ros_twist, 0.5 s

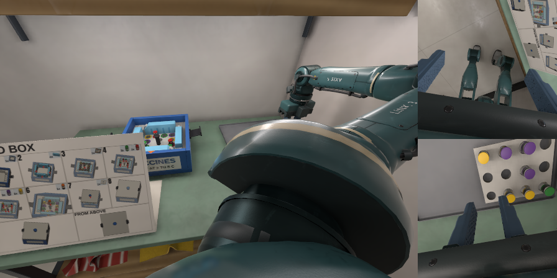R 64 -690 956, -1 -1 -100, -72 -69 2, 31. L 469 103 1190, 0 0 -100, 0 -100 0, 110. Base. Head -59 38. Camera 74 -74 1308, 41 -68 -61, -86 -51 0

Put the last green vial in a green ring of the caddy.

right_twist: {linear: {x: -0.199, y: -0.084, z: -0.064}, angular: {x: 0.01, y: 0.02, z: -0.02}}
right_gripper: {position: 0.031}
left_twist: {linear: {x: 0.000, y: 0.000, z: 0.000}, angular: {x: 0.00, y: 0.00, z: 0.00}}
left_gripper: {position: 0.110}
cmd_vel: {linear: {x: 0.000, y: 0.000}, angular: {z: 0.000}}
head: {pan: 0.00, tilt: 0.00}
